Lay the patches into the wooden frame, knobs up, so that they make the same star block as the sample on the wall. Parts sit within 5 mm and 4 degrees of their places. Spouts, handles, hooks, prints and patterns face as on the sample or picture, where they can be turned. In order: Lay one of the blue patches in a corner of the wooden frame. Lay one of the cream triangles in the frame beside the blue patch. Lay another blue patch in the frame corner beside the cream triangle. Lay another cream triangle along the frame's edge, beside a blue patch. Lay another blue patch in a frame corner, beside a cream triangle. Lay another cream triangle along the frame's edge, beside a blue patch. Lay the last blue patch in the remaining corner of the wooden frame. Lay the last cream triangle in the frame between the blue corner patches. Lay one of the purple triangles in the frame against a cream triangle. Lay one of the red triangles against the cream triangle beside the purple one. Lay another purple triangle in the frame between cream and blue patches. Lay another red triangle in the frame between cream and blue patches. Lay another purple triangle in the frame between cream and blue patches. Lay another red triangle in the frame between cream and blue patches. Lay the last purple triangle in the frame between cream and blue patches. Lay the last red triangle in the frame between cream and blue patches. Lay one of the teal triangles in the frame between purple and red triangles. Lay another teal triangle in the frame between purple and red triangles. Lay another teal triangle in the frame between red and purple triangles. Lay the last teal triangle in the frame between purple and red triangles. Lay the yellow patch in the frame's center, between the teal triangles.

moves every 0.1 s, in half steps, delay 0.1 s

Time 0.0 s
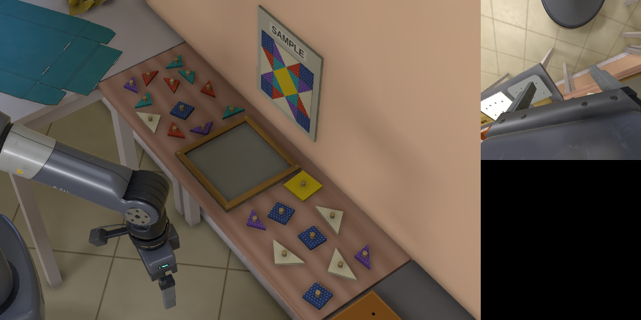C549 R457805447499600501457499590110e384708461

hold
B504501500
B513505500
B525510500
B536515500
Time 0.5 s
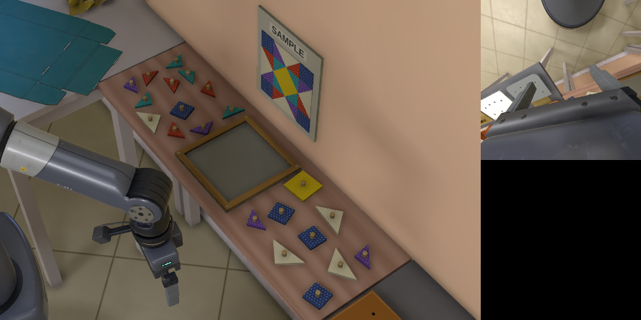C549 R459805450499600501457499590110e385708462

B546519500
B553522501
B556523501
B556523500
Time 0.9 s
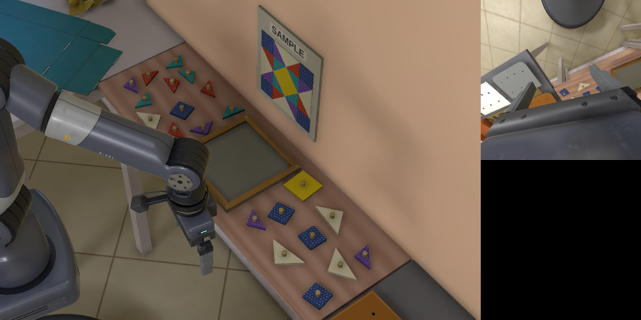C549 R475805467499600501457499590110e399708478

B553522500
B548520500
B542517500
B532513500
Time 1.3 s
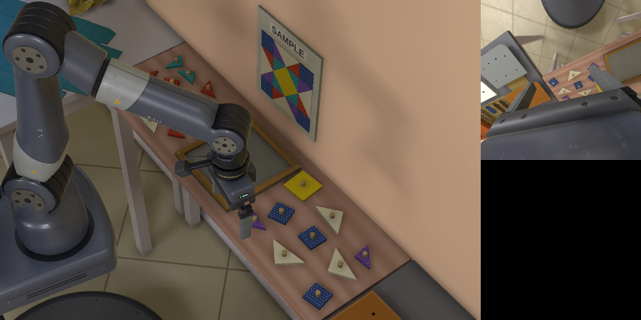C549 R493805487499600500457499590110e420708500

B520508500
hold
hold
hold
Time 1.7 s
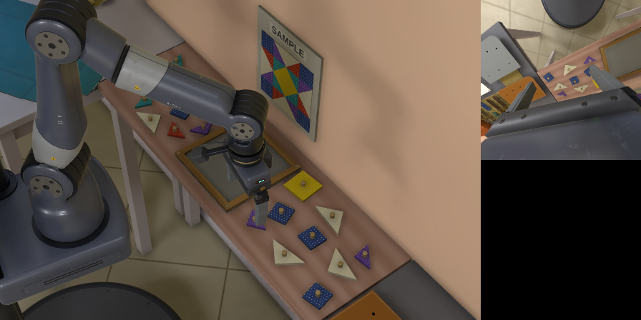C549 R497805491499600500457499590110e423708504

hold
hold
hold
hold
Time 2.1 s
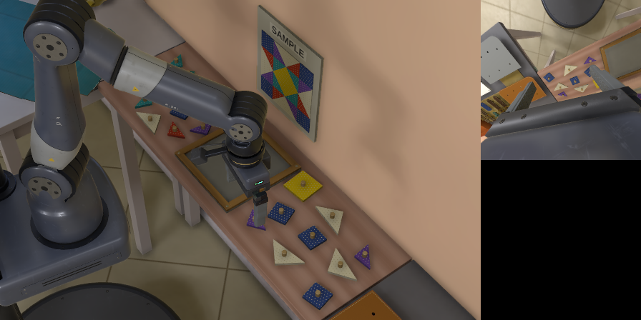C549 R496805491499600501457499590110e423708504

R509508496500498500460
R521518492500494500460
R535530489500490500460
R546542486500486500460
R556556483500484500460
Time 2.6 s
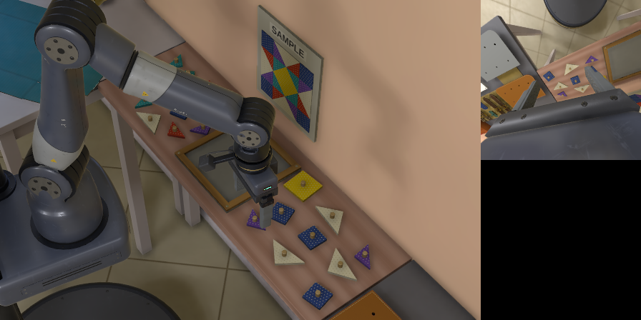C549 R502810489499600501452499588083e433710502

R558566482498482499460
R556570483499480497460
R556574483501480498463
R553576483500482500500
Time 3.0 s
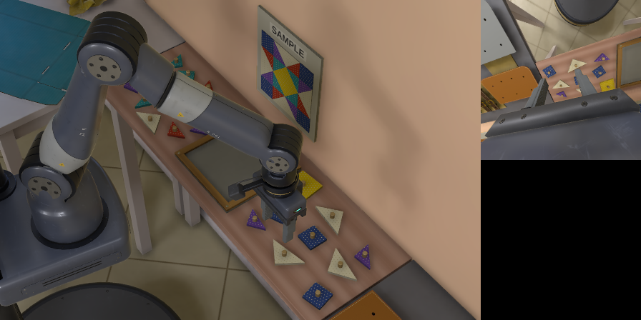C549 R513823486499600500441499581051e446716499

R550580484498482499500
R546580486499480497500
R542578486499480497500
R538572488498482499500
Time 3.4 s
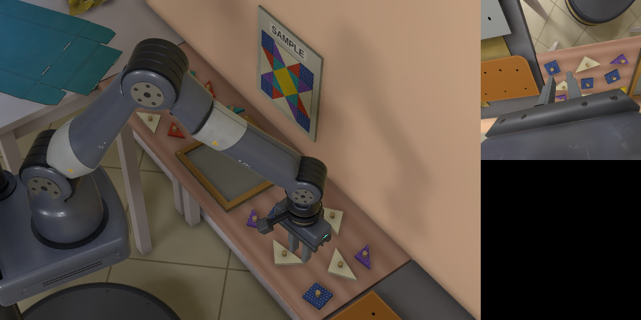C549 R525841482499600500430499571023e462728495

R532564490500486500500
R526552493501488498500
R519540493499490497500
R512528496498494499500
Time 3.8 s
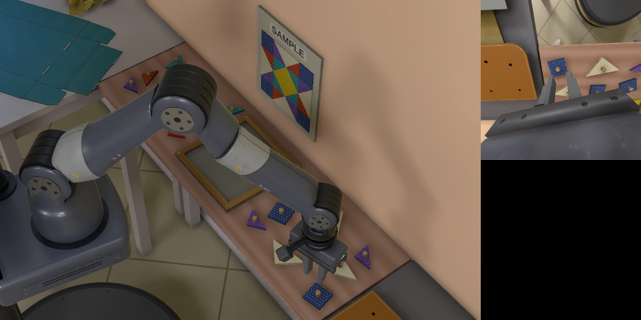C549 R533856480500600500422500562023e474740492

R508518498500496500500
hold
hold
hold
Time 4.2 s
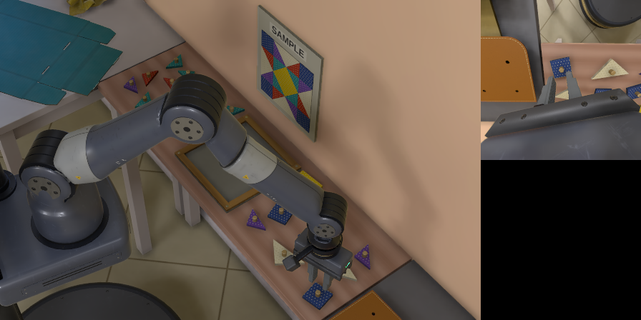C549 R535860479500600500420500560023e476742492

hold
hold
R497498501
R496498500
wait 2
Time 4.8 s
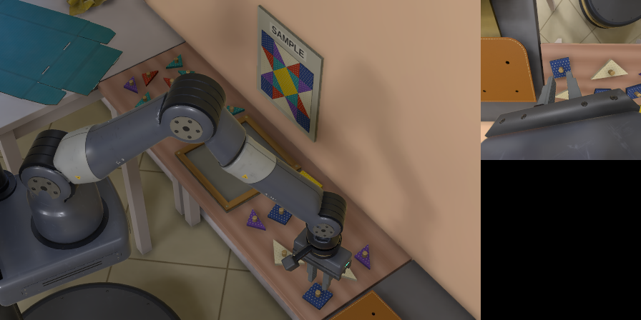C549 R534860479500600500420500560023e475742492

hold
R500514500
R499530502
R499538502
R499538502
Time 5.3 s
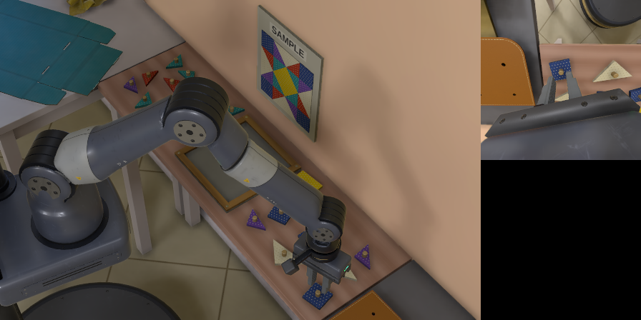C549 R534864479500600500420500560023e477744492

R500534500
R499526502501500498476
R498514499
R498504499
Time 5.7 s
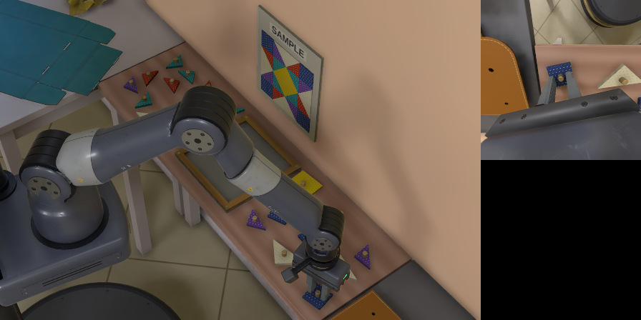C549 R534871480500600501420500560018e480749491

hold
R499500502
hold
hold
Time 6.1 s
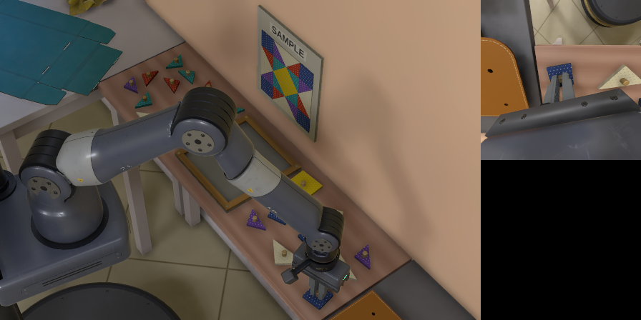C549 R535871479500600501420500560008e480749491

hold
hold
R498482499
R496462502498500499500
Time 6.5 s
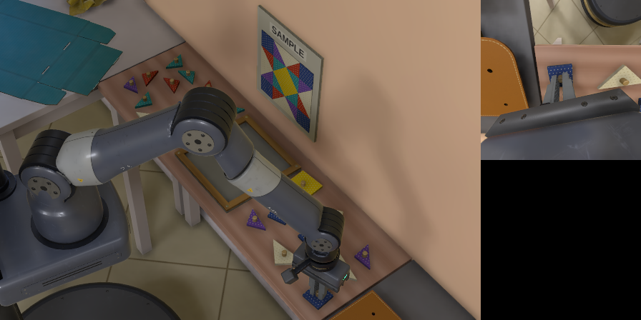C549 R534871480500600501420500560009e480749491

R488456516
R475464532
R464474551500502500500
R453482568502504501500
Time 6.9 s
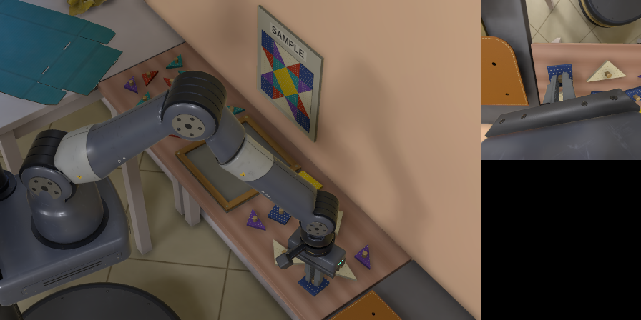C549 R531863484501600500420501560009e476742494

R446490579
R442494586500502500500
R441498588500502500500
R442500586502504501500
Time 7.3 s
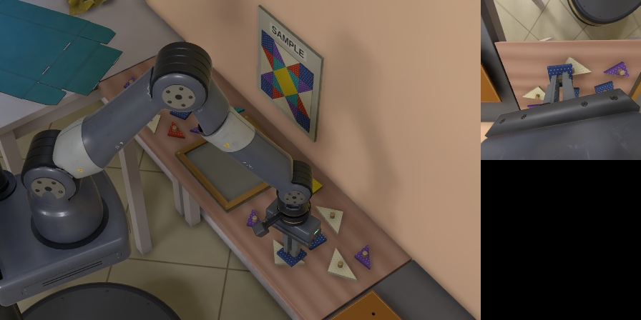C549 R518861504501600500422501562009e469733506

R439500587
R440500585502502501500
R441498588
R442500586500502500500
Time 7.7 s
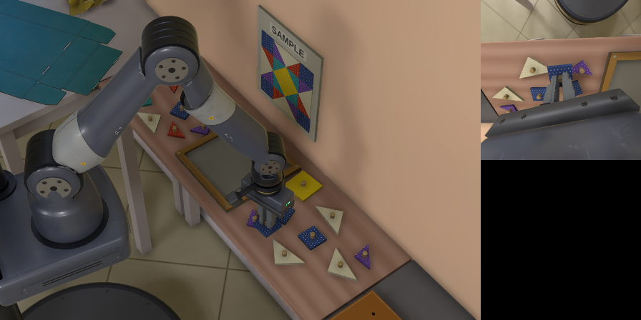C549 R505861524500600500423500564009e464729517

R442500586501504498500
R439500587503504499500
R439498587
R441498588502502501500
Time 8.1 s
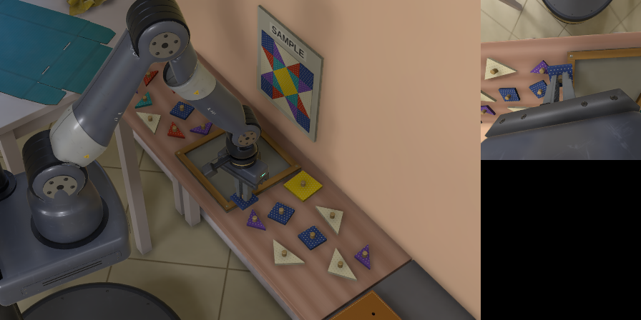C549 R493861540501600500425501566009e459727526

R439500587502504501500
R439502587
R441504588502502501500
R442506586502504501500
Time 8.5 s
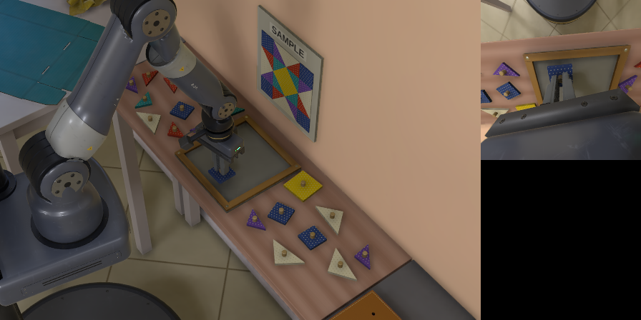C549 R479862562501600500426501567009e450726542

R447506578
R454508566502502501500
R465508549502502501500
R478506531
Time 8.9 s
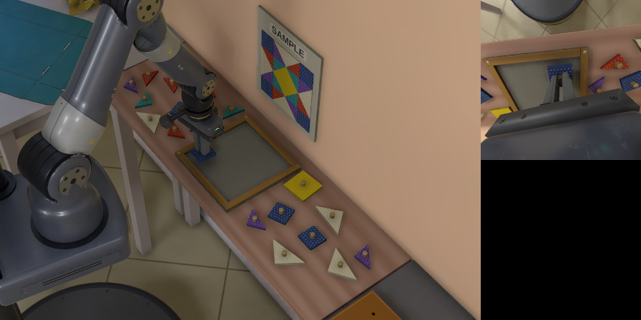C549 R470863576501600500427500569009e446727550

R489504514
hold
hold
hold
hold
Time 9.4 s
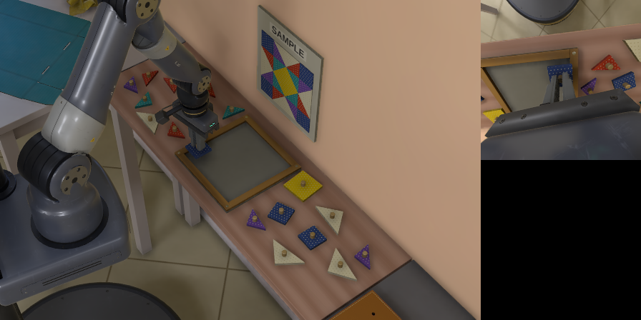C549 R467864579500600500428500569009e444728553

hold
R502498497
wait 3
R495502492
R493504489497502501500
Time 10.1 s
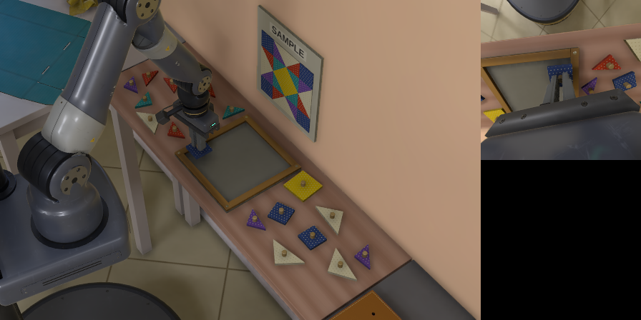C549 R468864579500600500428500569009e444728552

R496508491
R498512496500500500500
R499514497
R499514497
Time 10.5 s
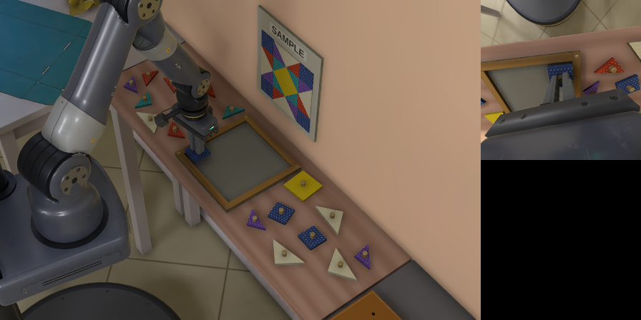C549 R467867577500600499428500570009e446730554

R501514498
R498510499
R496506500
R494504499
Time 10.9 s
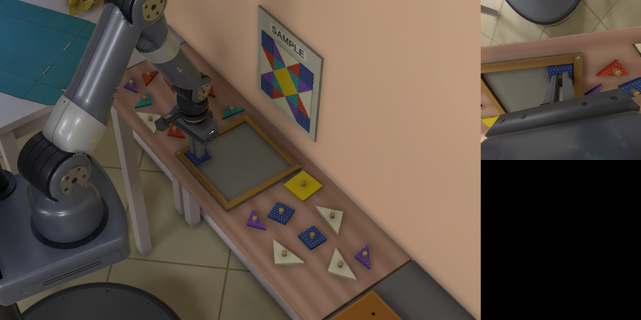C549 R467869577500600500428500570009e447732555

R496502500
hold
hold
hold
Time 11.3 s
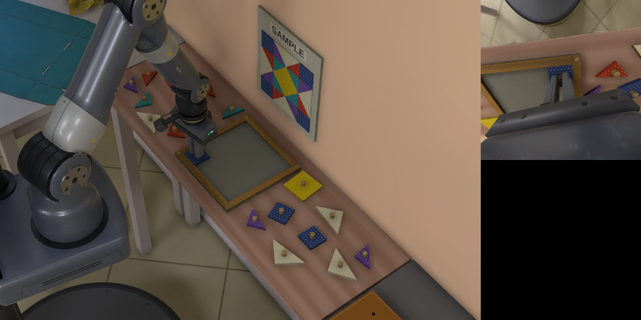C549 R466870577500600500428500569009e447732555

R498500496500500500510
hold
hold
hold
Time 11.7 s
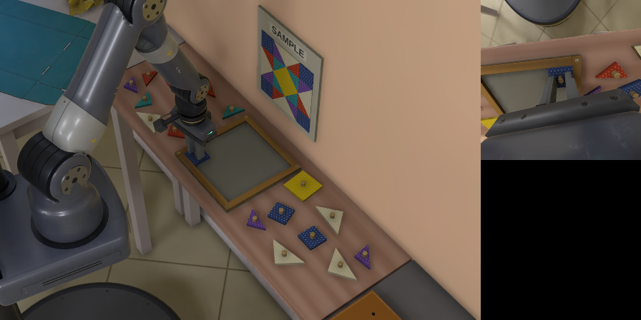C549 R466870577500600500428500569019e447732555

R500492500
R500476500
R494466506500496500500
R482468514500486500500
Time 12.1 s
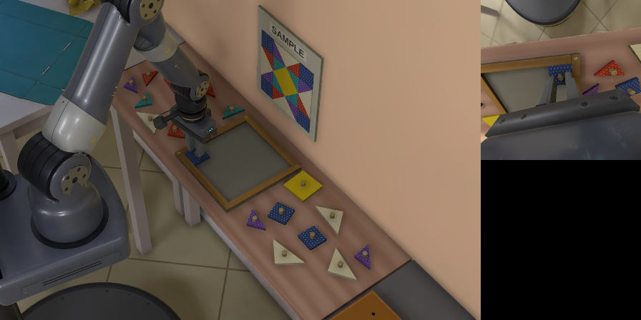C549 R466867578500600500428500569019e445730554

R468476529500476500505
R455482543500468500500
R445490555500464500500
R437496560500464500500
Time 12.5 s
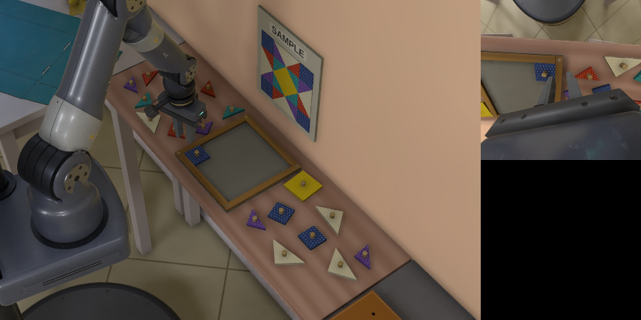C549 R456862587501600499414501550024e436727557

R435500563502466501500
R434502565502464501500
R440506559500464500500
R444508552500464500500
